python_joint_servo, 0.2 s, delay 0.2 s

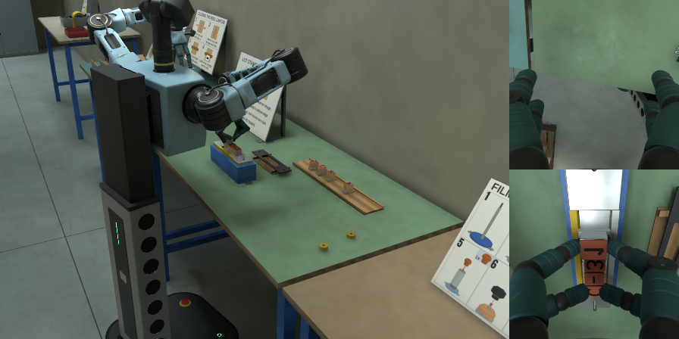R joints 112 12 -109 117 104 -68 110, 316 20 114, 0 0 -100, 98 -20 0, 21, tips 19 -19 131, 19 19 131, -19 13 105, -19 -13 105. L joints 15 118 0 104 -60 98 -77, 364 439 314, 0 0 -100, 0 -100 0, 112, tips 19 66 131, 19 -66 131, -19 -66 131, -19 66 131. Torso joints 710. Base. Camera -736 -1400 826, 57 70 -42, 77 -63 0
right.servo_j([1.957, 0.212, -1.909, 2.034, 1.818, -1.187, 1.913])
right.gripper.move(0.021)
right.move_thumb(0.019, -0.019, 0.131)
right.move_index(0.019, 0.019, 0.131)
right.move_middle(-0.019, 0.013, 0.105)
right.move_ring(-0.019, -0.013, 0.105)
left.servo_j([0.262, 2.053, 0.000, 1.817, -1.043, 1.714, -1.351])
left.gripper.move(0.112)
left.move_thumb(0.019, 0.066, 0.131)
left.move_index(0.019, -0.066, 0.131)
left.move_middle(-0.019, -0.066, 0.131)
left.move_ring(-0.019, 0.066, 0.131)
torso.move(0.710)
base.move(0.000, 0.000, 0.000)

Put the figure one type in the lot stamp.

right.servo_j([1.943, 0.214, -1.930, 2.043, 1.793, -1.170, 1.923])
right.gripper.move(0.007)
right.move_thumb(0.018, -0.013, 0.129)
right.move_index(0.019, 0.009, 0.128)
